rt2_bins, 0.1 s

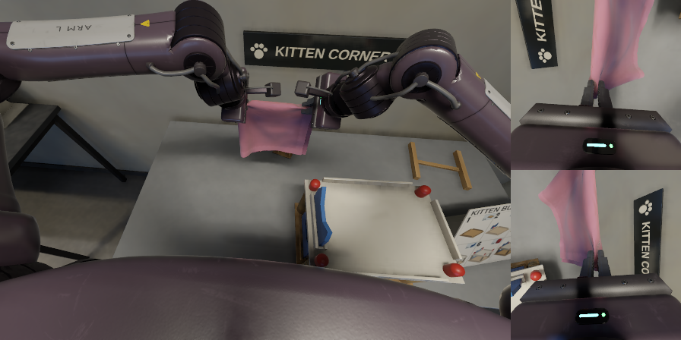R 558 -87 501, 62 30 -73, 77 -1 64, 7. L 559 80 500, 64 -8 -76, -77 1 -64, 8. Base. Camera 126 6 880, 52 5 -85, 10 -100 0

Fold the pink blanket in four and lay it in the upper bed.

0 128 128 128 128 128 128 245 128 128 128 128 128 128 245 122 105 128
